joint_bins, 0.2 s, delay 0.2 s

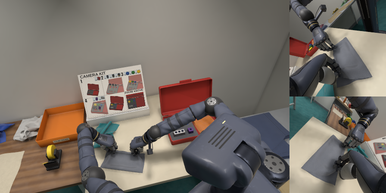R joints 94 9 -117 88 71 -28 36, 526 108 28, 2 3 -100, 52 85 3, 0, tips 15 53 119, 25 54 125, 4 53 124, -13 50 121, -28 52 109. L joints 69 24 -55 32 96 -102 -110, 607 247 28, -3 -5 -100, 43 90 -6, 0, tips 14 -47 121, 20 -59 125, 4 -55 124, -13 -52 122, -28 -54 109. Torso joints 644. Base. Camera -77 249 977, 72 -26 -64, -39 -92 -7

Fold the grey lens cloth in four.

128 128 128 128 128 128 128 27 126 100 138 129 148 133 128 142 131 128 140 128 127 140 128 128 128 128 128 128 128 128 33 125 156 138 129 108 133 128 115 130 128 117 128 127 117 128 128 128 128 128
